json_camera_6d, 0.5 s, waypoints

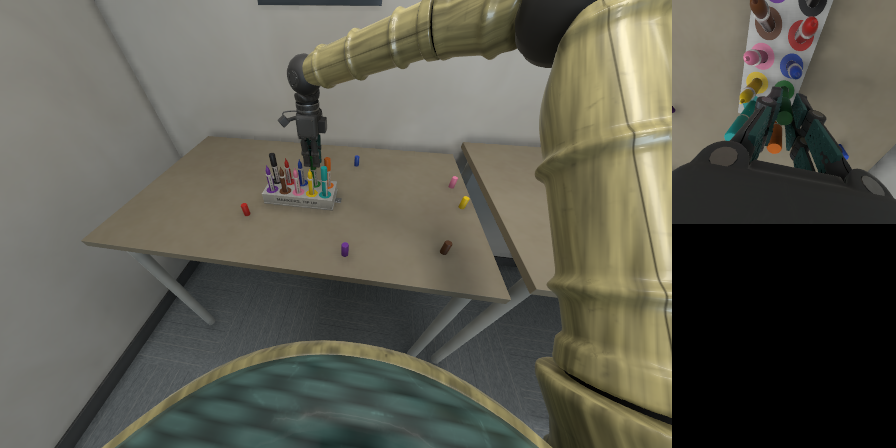R -75 -208 720, 1 69 73, 15 -72 68, 16. Base. Camera 517, 0 -69 -72
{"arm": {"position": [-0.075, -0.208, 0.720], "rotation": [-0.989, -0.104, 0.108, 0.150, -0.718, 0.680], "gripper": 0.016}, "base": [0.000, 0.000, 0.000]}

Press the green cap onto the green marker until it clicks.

{"arm": {"position": [-0.075, -0.216, 0.712], "rotation": [-0.989, -0.103, 0.109, 0.150, -0.718, 0.679], "gripper": 0.000}, "base": [0.000, 0.000, 0.000]}
